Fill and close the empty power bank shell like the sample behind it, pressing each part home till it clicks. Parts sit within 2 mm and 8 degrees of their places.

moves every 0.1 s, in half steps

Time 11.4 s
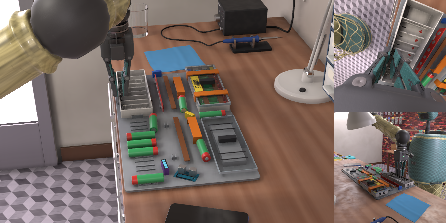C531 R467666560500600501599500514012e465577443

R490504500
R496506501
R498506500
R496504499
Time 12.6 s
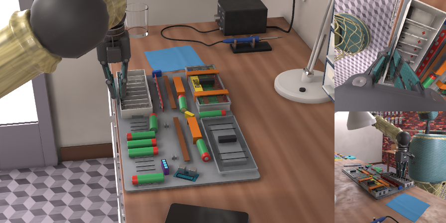C531 R466668560502600501599498514012e465577444

R496522499
R496508499
R498492500
R502476500e499498496
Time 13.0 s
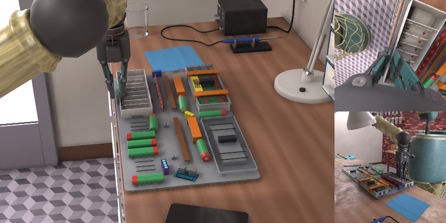C531 R466668560501600501599499514012e465577444

R520468504e501498496
R541472510500500500503e504504503
R568486518e509516514
R587494524e514526521
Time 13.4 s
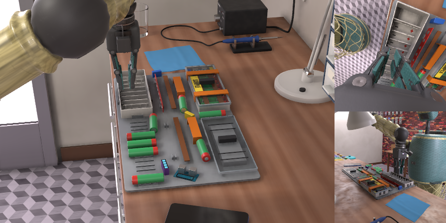C531 R474662562501600501599499514015e466578445

R591500523e516528524
R581508521e513526525
R556514514e511522518
R529516508
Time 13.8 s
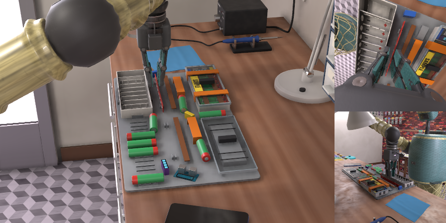C531 R491663566500600501599500514015e469584449

R510512502
hold
hold
hold
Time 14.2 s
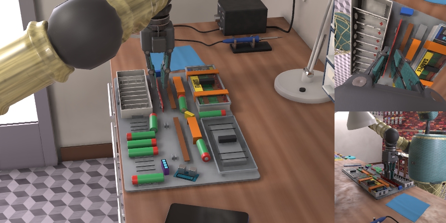C531 R492665566501600501599499514015e469585450

hold
R498512502
R498524502
R498524500
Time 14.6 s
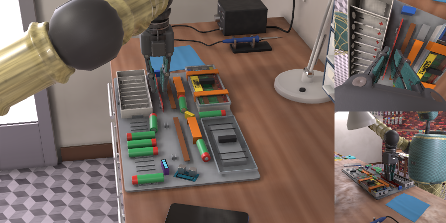C531 R492668566501600501599499514015e469585450

R500514500
R500508500
hold
hold
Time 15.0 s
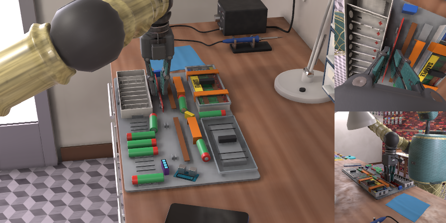C531 R492670566501600501599499514015e470586450

R500500500500500500485
hold
hold
hold
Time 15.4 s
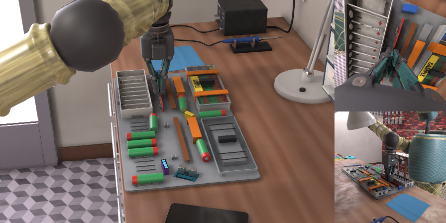C531 R492670566501600501599499514003e470586450

R498496500
R498474500e496494497
R496452499e493484494
R481452492e488476487
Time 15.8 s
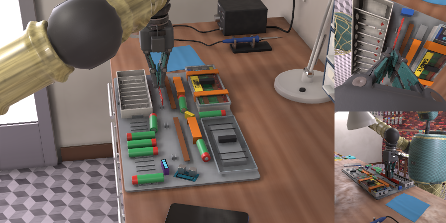C531 R491663566501600501599499514003e469584450

R466468485e488474481
R465490483e493486482
R474504487
R485508495
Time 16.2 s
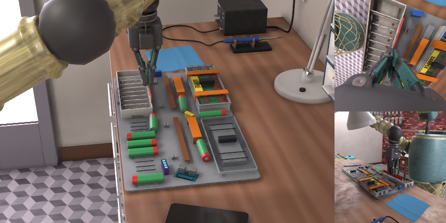C531 R485662563501600501599499514003e467581446

R494504499
hold
hold
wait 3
R500506500
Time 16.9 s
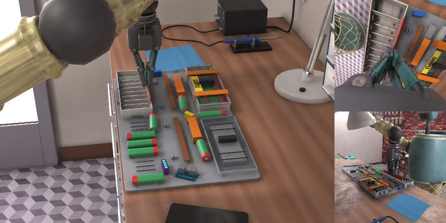C531 R484662563501600501599499514003e467581446

R500512500
R500512502498500502500
R500508500
R502506498500500500500
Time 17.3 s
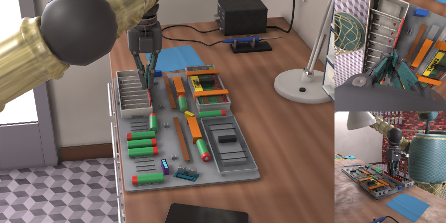C531 R484664563500600500599500514003e468582447

hold
R500504498
R500508500
R500512500
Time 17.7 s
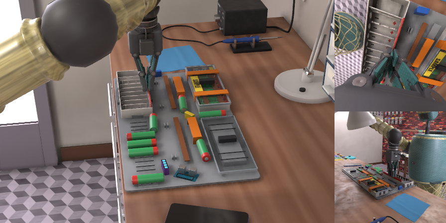C531 R485665563500600500599500514003e468582446

R500514500
hold
hold
hold
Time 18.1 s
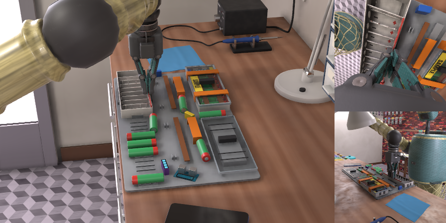C531 R485667563500600500599500514003e468583446

R498500500500500500510
R500500500500500500506
R500500500
hold
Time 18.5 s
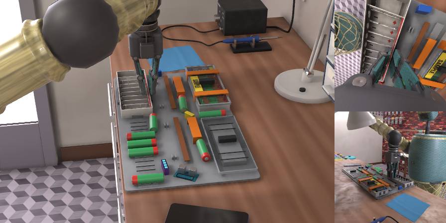C531 R485667563500600500599500514012e468583446

hold
hold
R500498500
R500494500
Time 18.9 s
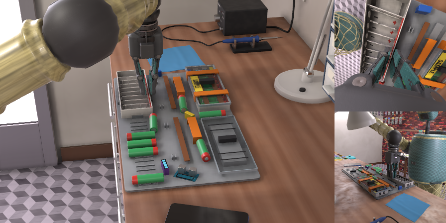C531 R485667563500600500599500514012e468582446

R504494501
R510496502e504508501
R512502502
R506506501
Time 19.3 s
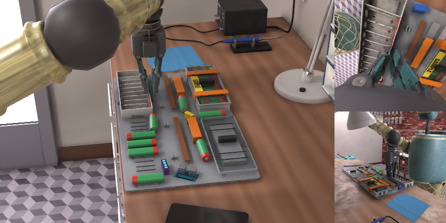C531 R487667563500600500599500514012e468583446

R502508502
R502504502
R504506501
R502510500
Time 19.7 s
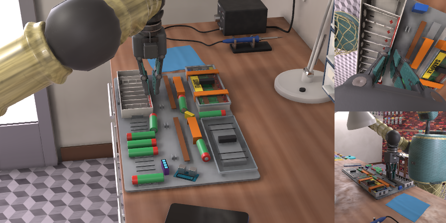C531 R487668563500600500599500514012e469584447

R500518500
R500530500
R500532500
R502532500
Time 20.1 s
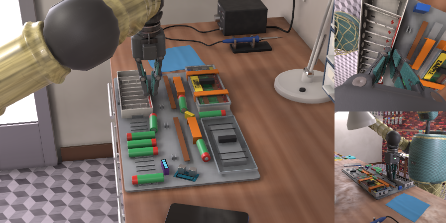C531 R486668563500600500599500514012e469584447

hold
hold
R506520501
R506506501e502504498
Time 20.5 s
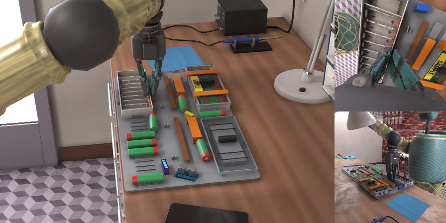C531 R487668563500600500599500514012e469584447

R506490501e499498496
R503474496e496490491
R499464477504500499500
R495470454508500500540
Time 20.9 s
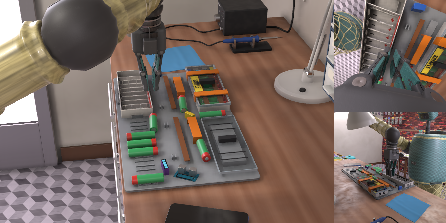C531 R487663560500600502599500514012e468583444

R497484424514500501540e497500393
R496492401520500504540e495512362
R494496389522500504540e491524345
R492496388520500504520e482528347
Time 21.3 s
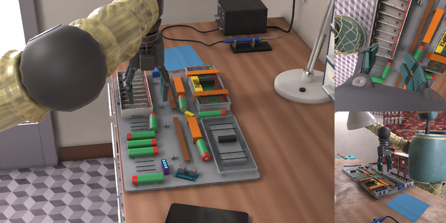C531 R486661539499599516599499514073e467584417

R492498390520500504500e474534350
R493500392520500504500e467540354
R495502395520500504500e461546363
R495506407518500504500e461546382
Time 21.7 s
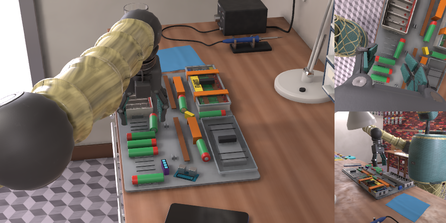C531 R485661516497595531599499514073e460592386

R494512438510498502500e472536419
R496518471504498501500
R500516492
hold
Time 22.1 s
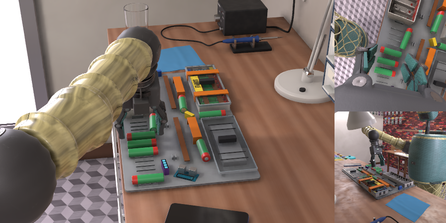C531 R484664509496594534599499514073e456598374

hold
hold
hold
hold
hold
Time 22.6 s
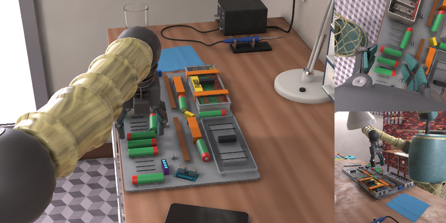C531 R484664509496594534599499514073e456598374

R500512500
R502522500502502502500
R502522500
R500514500
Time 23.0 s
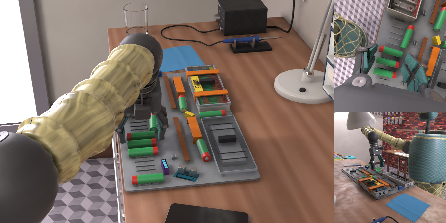C531 R485668509495594534599500513073e456599374

R498508502
hold
hold
R500500500500500500483
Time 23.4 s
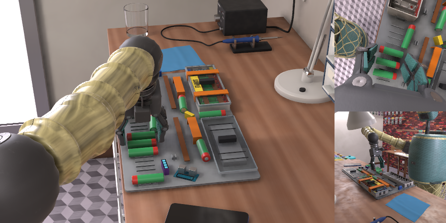C531 R484669509495594534599500514073e456600374

hold
R500500500
hold
R500496500
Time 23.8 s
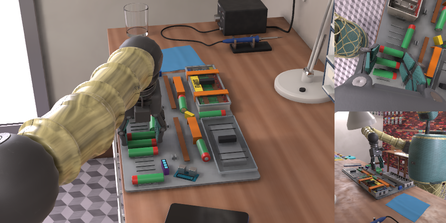C531 R484669509495594534599500514064e456600374

R500474500
R499452504498500500500e493480503
R496450520495500497500e503470527
R493462544489500496500e513458554
